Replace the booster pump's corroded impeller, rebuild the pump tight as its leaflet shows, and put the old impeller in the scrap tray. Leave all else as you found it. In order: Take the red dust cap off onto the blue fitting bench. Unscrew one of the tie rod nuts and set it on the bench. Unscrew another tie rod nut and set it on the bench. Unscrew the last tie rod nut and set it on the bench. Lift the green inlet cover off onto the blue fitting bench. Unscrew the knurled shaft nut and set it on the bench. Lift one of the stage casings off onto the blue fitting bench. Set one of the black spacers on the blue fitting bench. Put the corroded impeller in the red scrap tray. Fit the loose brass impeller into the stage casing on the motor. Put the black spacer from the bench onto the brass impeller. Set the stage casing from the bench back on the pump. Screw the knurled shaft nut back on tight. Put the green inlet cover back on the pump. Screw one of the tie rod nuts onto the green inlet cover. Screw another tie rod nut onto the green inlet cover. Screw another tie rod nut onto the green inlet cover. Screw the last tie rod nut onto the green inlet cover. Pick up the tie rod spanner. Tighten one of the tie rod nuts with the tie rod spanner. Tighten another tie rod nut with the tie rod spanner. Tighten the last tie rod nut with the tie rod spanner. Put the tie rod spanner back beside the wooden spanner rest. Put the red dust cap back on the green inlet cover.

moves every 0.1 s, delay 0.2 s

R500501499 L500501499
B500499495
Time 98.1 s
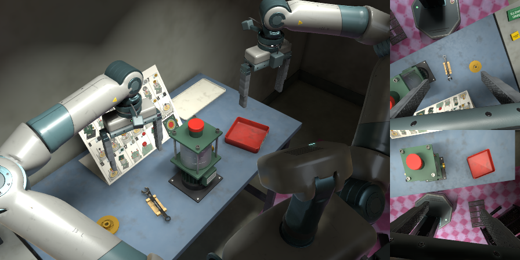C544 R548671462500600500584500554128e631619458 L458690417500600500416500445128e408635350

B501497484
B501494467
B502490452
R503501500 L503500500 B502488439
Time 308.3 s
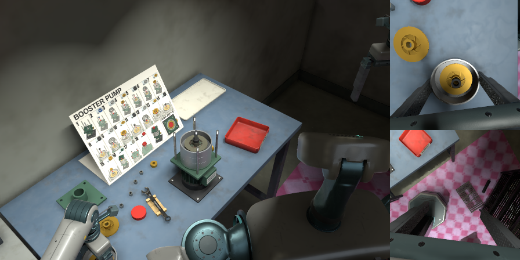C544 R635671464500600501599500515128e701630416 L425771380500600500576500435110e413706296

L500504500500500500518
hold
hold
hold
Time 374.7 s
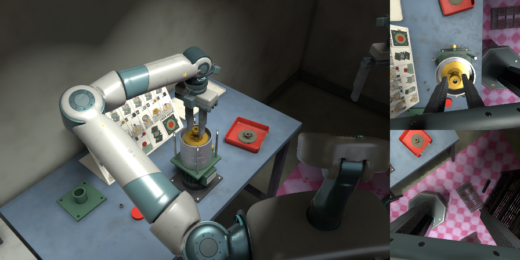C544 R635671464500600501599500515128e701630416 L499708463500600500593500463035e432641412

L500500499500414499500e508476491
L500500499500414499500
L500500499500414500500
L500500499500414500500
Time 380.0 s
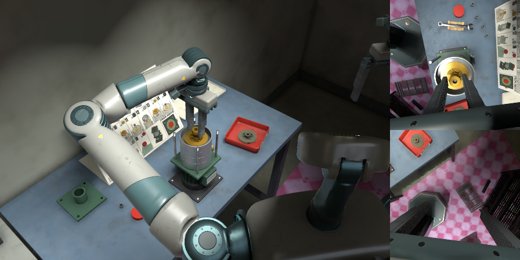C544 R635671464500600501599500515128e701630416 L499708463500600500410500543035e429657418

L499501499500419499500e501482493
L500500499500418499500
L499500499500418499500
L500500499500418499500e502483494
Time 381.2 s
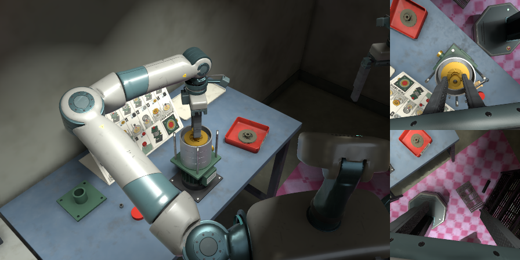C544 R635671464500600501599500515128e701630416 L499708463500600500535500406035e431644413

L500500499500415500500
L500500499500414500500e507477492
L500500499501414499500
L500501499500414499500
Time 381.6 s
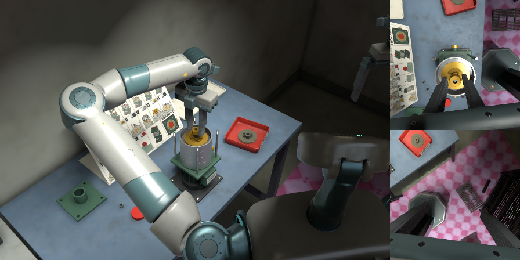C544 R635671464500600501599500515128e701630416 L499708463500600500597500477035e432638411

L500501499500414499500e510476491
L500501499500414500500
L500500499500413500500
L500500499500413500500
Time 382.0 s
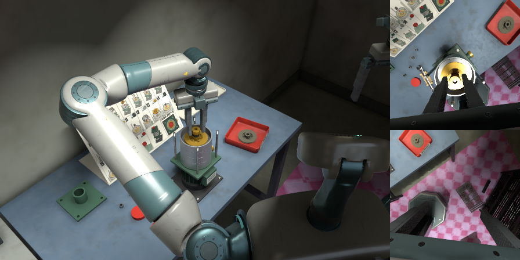C544 R635671464500600501599500515128e701630416 L499709463500600500585500552035e435631408

L500500498500422500500e513476491
L499500499500440500500
L499500499500460500465
hold
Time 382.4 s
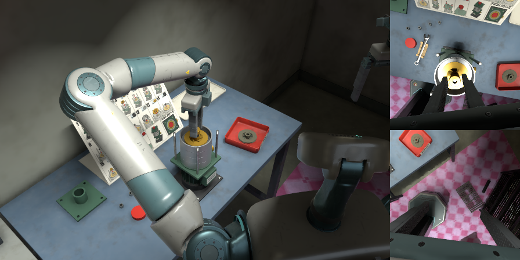C544 R635671464500600501599500515128e701630416 L499708463500600500519500598035e439624406

hold
hold
L500501499500510500500
L500501499500534500500
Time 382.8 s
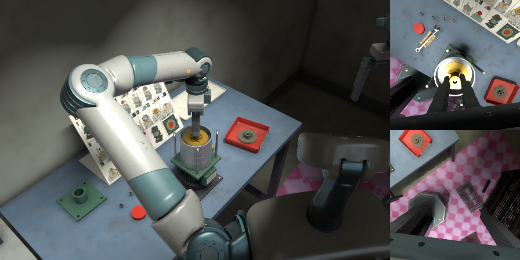C544 R635671464500600501599500515128e701630416 L499708463500600500501500600025e440623405

L500501499500558500500e489518507
L500501499500575500500
L500501499500583500500
L500501499500585500500e488524508
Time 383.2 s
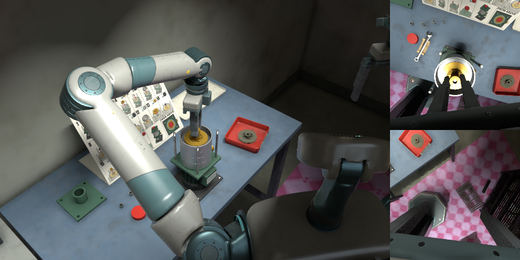C544 R635671464500600501599500515128e701630416 L499708463500600500544500590025e437627407

L500501499500586500500
L500501499501586500500
L500501499501586500500e492522508
L500501499501586501500
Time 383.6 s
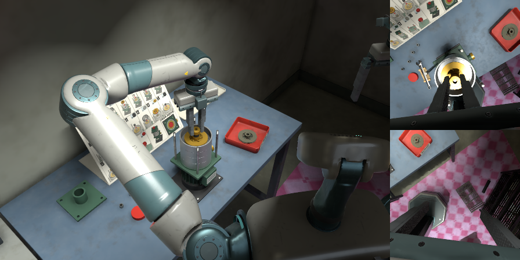C544 R635671464500600501599500515128e701630416 L499708463500600500599500512025e434634409

L500501499501586501500
L500501499501585501500e494520507
L500501499501584501500
L500501499501583501500
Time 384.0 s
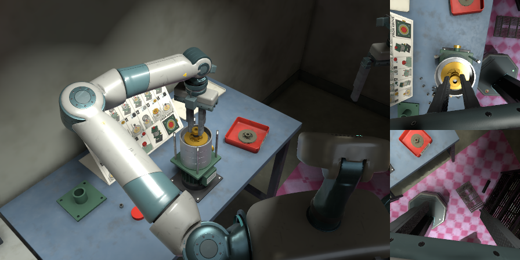C544 R635671464500600501599500515128e701630416 L499709463500600500572500430025e431641412

L500501499501583501500e496517506
L500501499501582501500
L500501499501582501500
L500501499501582501500e498516506
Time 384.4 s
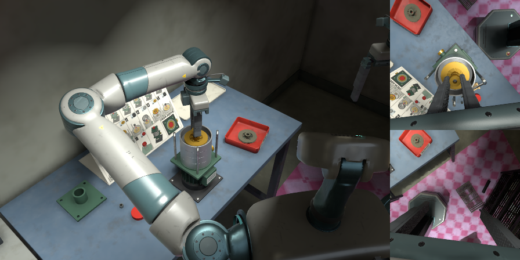C544 R635671464500600501599500515128e701630416 L499709463500600500494500400025e430647414

L500501499501583500500
L500501499501583500500e499514505
L500501499501583500500
L500501499501582501500
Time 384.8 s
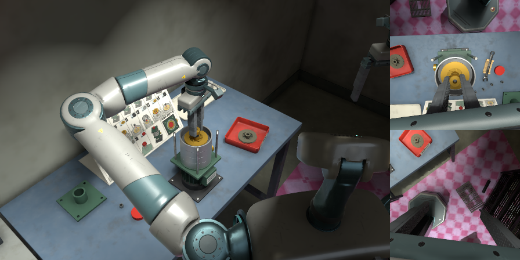C544 R635671464500600501599500515128e701630416 L499709463500600500428500431025e429652416

L500501499501582501500e499515506
L500501499501582501500
L500501499501582500500
L500501499501570500500e500511504
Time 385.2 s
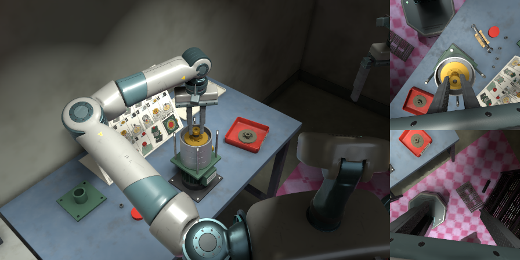C544 R635671464500600501599500515128e701630416 L499709463500600500400500509025e429656417

L500501499501553500500
L500501499501532500500
L500501499501517500500
hold
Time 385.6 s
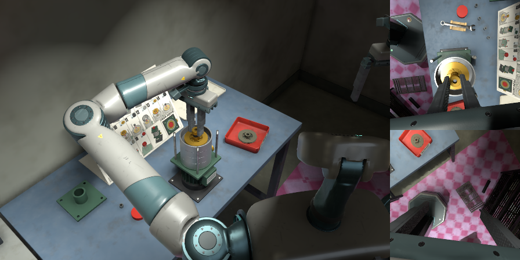C544 R635671464500600501599500515128e701630416 L499709463500600500425500566025e429659418

hold
hold
hold
L500500499501500500510
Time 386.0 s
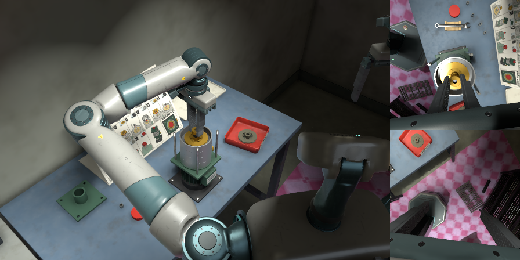C544 R635671464500600501599500515128e701630416 L499709463500600500429500571025e429660419

hold
hold
hold
L500501499500499500500
L500501499500483500500e501487496
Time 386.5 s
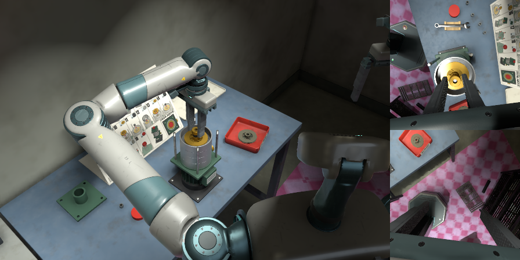C544 R635671464500600501599500515128e701630416 L499709463500600501429500571035e429660418

L500501499500460500500e501479493
L500500499500438500500
L500500499500426499500e501479492
L500500499500421499500
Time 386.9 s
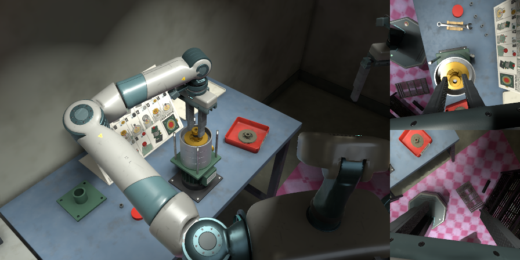C544 R635671464500600501599500515128e701630416 L499709463500600501412499547035e429655417

L499501499500419499500e501483493
L499500499500418499500
L500500499500418499500e502482493
L500500499500419499500
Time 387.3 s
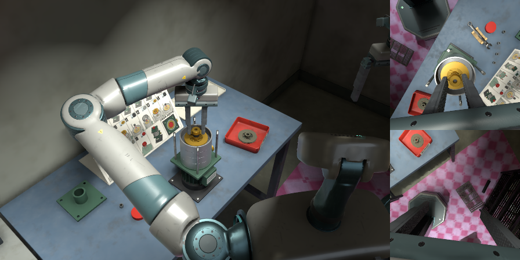C544 R635671464500600501599500515128e701630416 L499709463500600500403500477035e430650415

L500500499500421500500
L500501499500424500500
L500501499500424500500
L500501499500422499500
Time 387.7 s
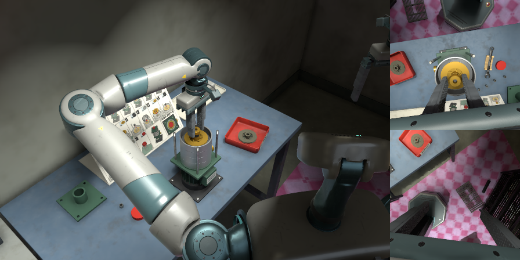C544 R635671464500600501599500515128e701630416 L499709463500600500452500412035e431645413

L500500499501420499500
L500500498501418499500e504483493
L500500498500417500500
L500500498500415500500e507478492
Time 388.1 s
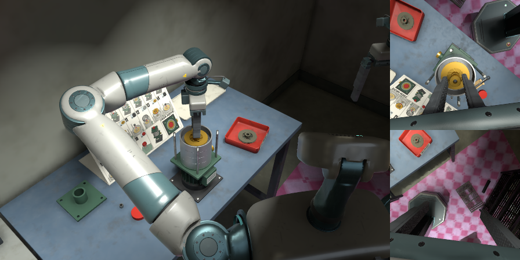C544 R635671464500600501599500515128e701630416 L499709463500600500530500405035e431642412

L500500499500415499500
L500501499500414499500e508477491
L500500499500414499500
L500500499500413500500
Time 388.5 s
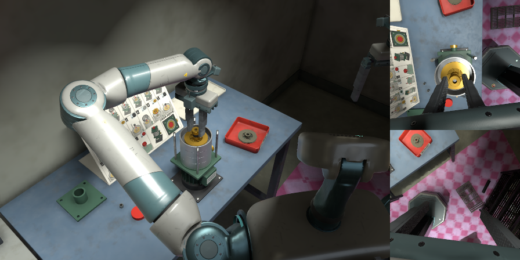C544 R635671464500600501599500515128e701630416 L499709463500600500596500473035e433636410

L500500499500413500500e512474491
L499501499500414500500
L500500499500414500500
L499500499500414500500e517472491
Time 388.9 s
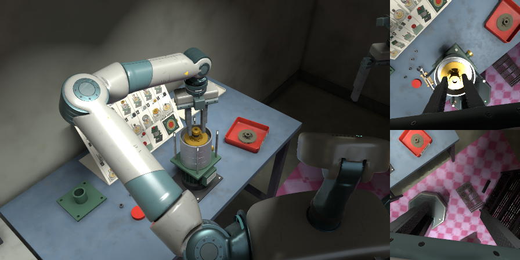C544 R635671464500600501599500515128e701630416 L499709463500600500587500549035e437628407

L500500499500427500500e513479493
L499500499500445500465
L500501499500467500500
L499501499500483500500
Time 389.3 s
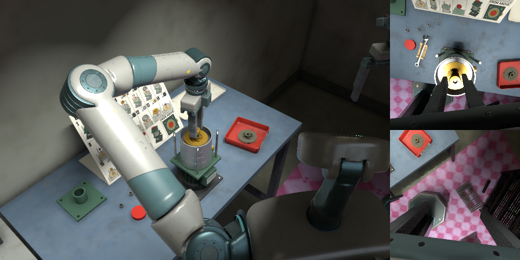C544 R635671464500600501599500515128e701630416 L499709463500600500515500599027e440621405

hold
hold
L499501499500517500500
L499501499500542501500
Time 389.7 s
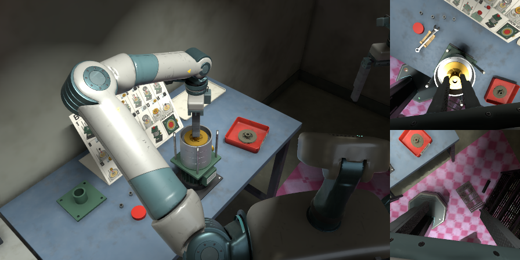C544 R635671464500600501599500515128e701630416 L499709463500600500501500600026e441620404

L499501499500565501500
L499501499500578501500
L499501499500583500500e485526509
L499501499500585500500
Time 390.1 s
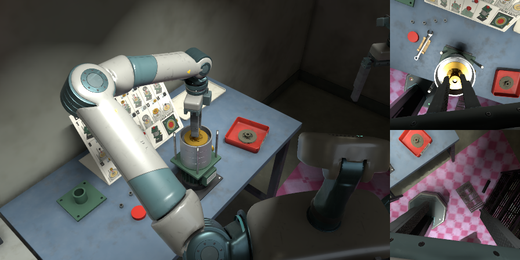C544 R635671464500600501599500515128e701630416 L499709463500600500540500591026e438626406

L499501499500586500500
L500501499500586500500e490524508
L500501499500587500500
L500501500500586500500
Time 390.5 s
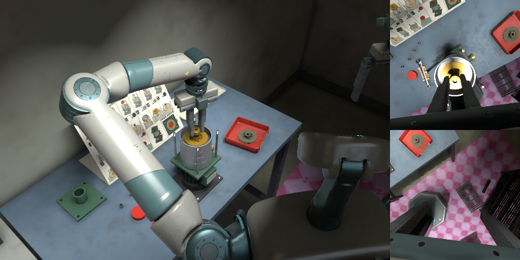C544 R635671464500600501599500515128e701630416 L499709463500600500599500516026e434633409

L500501500500586500500e493521508
L500501499501584500500
L500501499501584500500
L500501499501583500500e495518506
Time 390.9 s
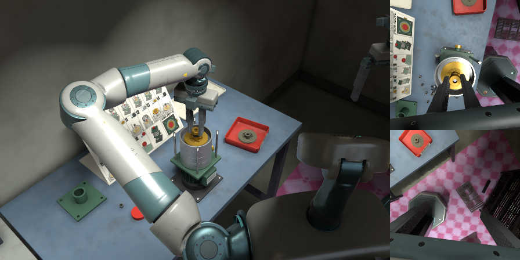C544 R635671464500600501599500515128e701630416 L499709463500600500575500434026e432640411

L500501499501583500500
L500501499501582500500
L500501499501582501500e498517507
L501501499500582501500
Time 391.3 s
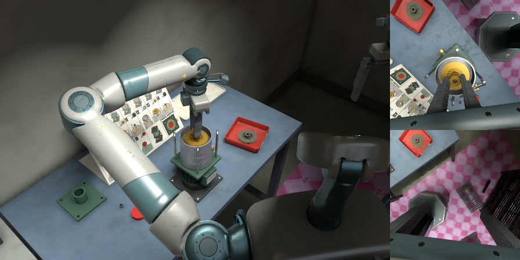C544 R635671464500600501599500515128e701630416 L499709463500600500498500400026e430646413

L501501499500583501500e498515506
L501501499500583500500
L500501499500583500500
L500501498500582501500e499515506
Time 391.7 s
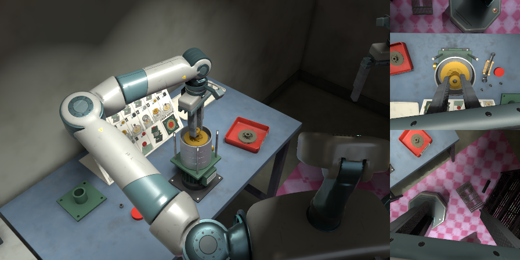C544 R635671464500600501599500515128e701630416 L499709463500600501423500436026e429651415

L500501498500582501500
L500501498500582501500
L500501498500580501500e501513506
L500501498500565501500
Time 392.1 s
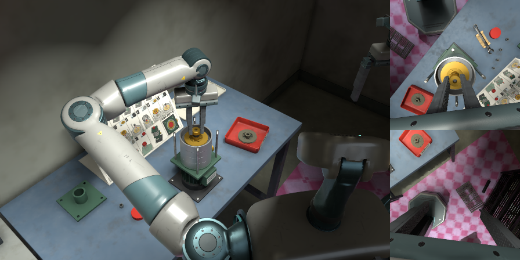C544 R635671464500600501599500515128e701630416 L499709463500600501401500515026e429656417

L500501498500547501500
L500501498500527501500
hold
hold
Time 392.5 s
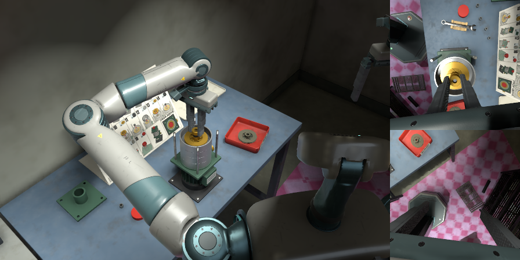C544 R635671464500600501599500515128e701630416 L499709463500600500426500567026e429659418

hold
hold
hold
L499501498500500500510
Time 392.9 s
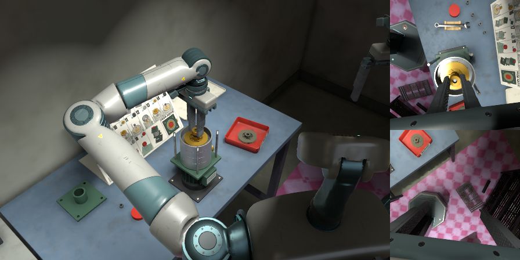C544 R635671464500600501599500515128e701630416 L499709463500600500429500571026e429659418

L499501498500500500509
hold
hold
L500501500500496500500
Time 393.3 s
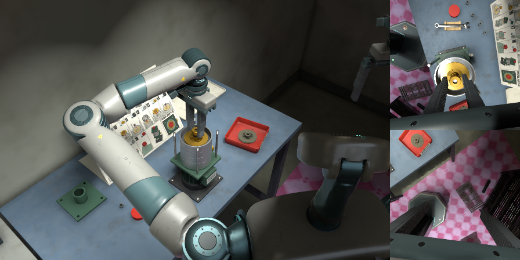C544 R635671464500600501599500515128e701630416 L499709463500600500430500571035e429659418

L500501500500476500500
L500500499500453500500e501490497
L500500499500434500500
L500500499500424500500
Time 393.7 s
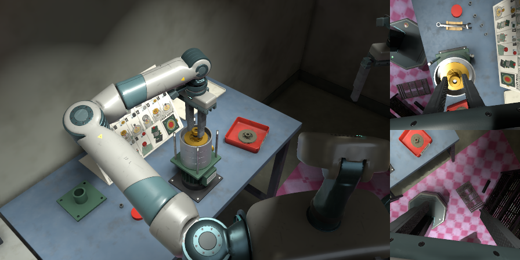C544 R635671464500600501599500515128e701630416 L499709463500600500418500558035e429659418

L500500499500421500500e501484495
L500500499500419499500
L500500499500419499500e501482493
L500501499500418499500
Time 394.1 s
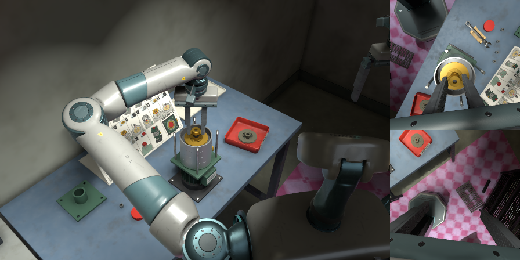C544 R635671464500600501599500515128e701630416 L499709463500600500404500472035e429654416

L500500499500418500500
L500500499500418500500e503482494
L500500499500418500500
L500501499501418500500
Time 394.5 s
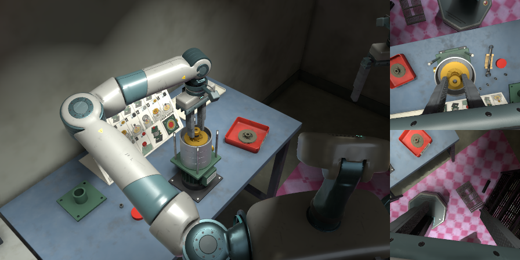C544 R635671464500600501599500515128e701630416 L499709463500600500458500409035e430649415

L500501498501419499500e503482493
L500500498501419499500
L500500499500419499500
L500500499500418499500e505481493
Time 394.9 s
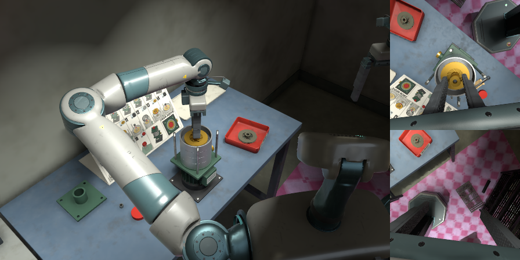C544 R635671464500600501599500515128e701630416 L499709463500600500530500405035e431644413

L500501499500418499500
L500501499500421500500e507478492
L500500499500436500500
L500500499500454500465
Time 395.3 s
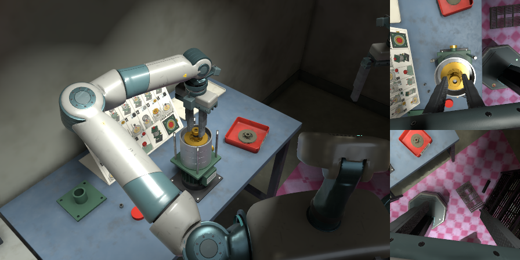C544 R635671464500600501599500515128e701630416 L499709463500600500591500459035e432638411

L500500499500473500500
hold
hold
L500500499501502500500
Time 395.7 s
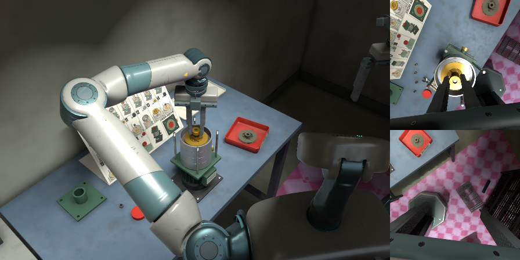C544 R635671464500600501599500515128e701630416 L499709463500600500600500499027e433635410

L500500499501523500500
L500500499501548500500e496512504
L500501499500568500500
L500501499500578500500
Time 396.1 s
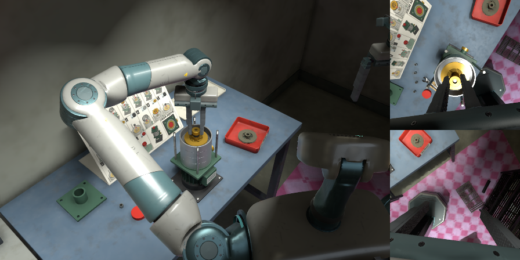C544 R635671464500600501599500515128e701630416 L499709463500600500596500474027e433637410

L500501499500581500500e495518507
L500501499500583501500
L500501499501583501500
L500501499501584501500e496518507
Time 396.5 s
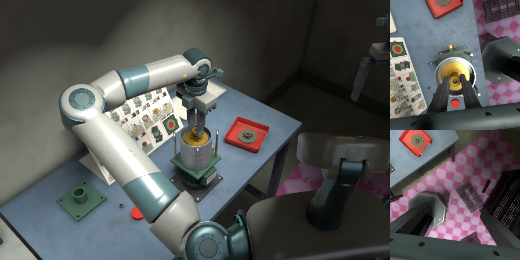C544 R635671464500600501599500515128e701630416 L499709463500600500554500416027e431642412

L500501499501584500500
L500501499500584500500
L500501499500584500500e498517506
L500501499500584500500
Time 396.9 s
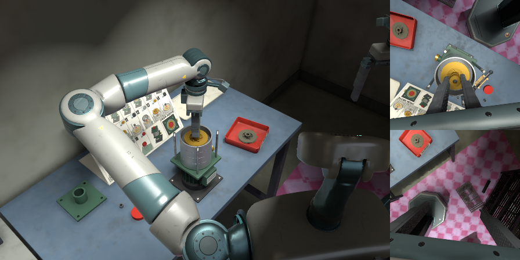C544 R635671464500600501599500515128e701630416 L499709463500600500471500404027e430648414

L500501499500584500500
L500501499500584500500e499515506
L500501499501584501500
L500501499501581501500
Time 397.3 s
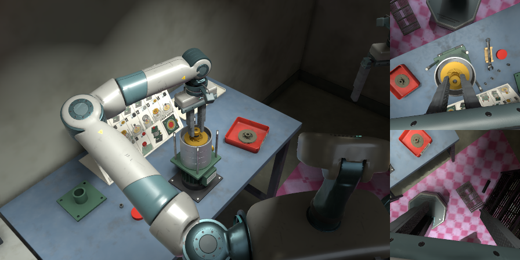C544 R635671464500600501599500515128e701630416 L499709463500600500408500461027e429653416

L500501499501566501500
L500500499500547500500e500507503
L500500499500528500500
hold
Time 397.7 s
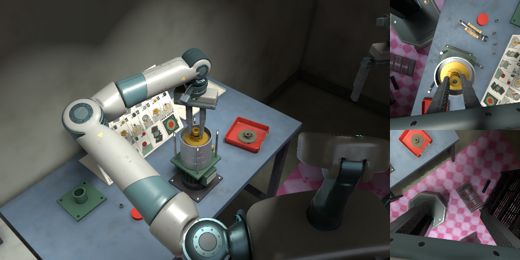C544 R635671464500600501599500515128e701630416 L499709463500600500405500532027e429657417

hold
hold
hold
hold
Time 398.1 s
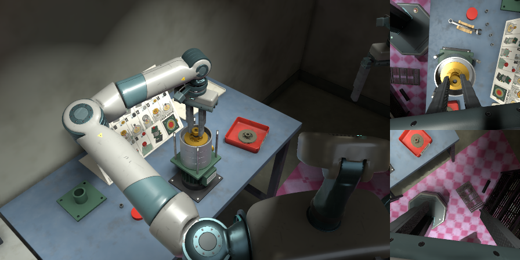C544 R635671464500600501599500515128e701630416 L499709463500600500410500543027e429657417

L500500499500514500500
L500501499500525501500
L500501499500526501500
hold
